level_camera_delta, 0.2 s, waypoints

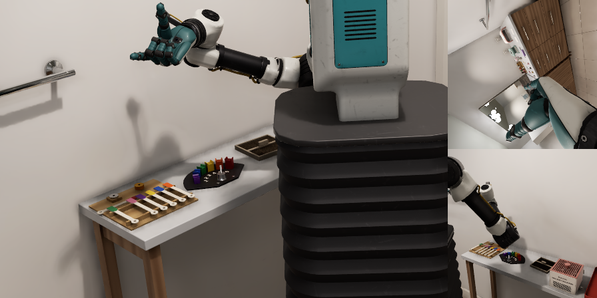R -191 355 1522, -23 -60 -77, -53 74 -41, 72, tips 15 -12 123, 15 106 124, 6 43 74, -10 40 66, -21 39 60. Base. Camera 840, -3 38 92, 100 9 0

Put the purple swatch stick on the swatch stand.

R472490549442504462499t500500500i500500500m500500500r500500500l500500500 B500500500
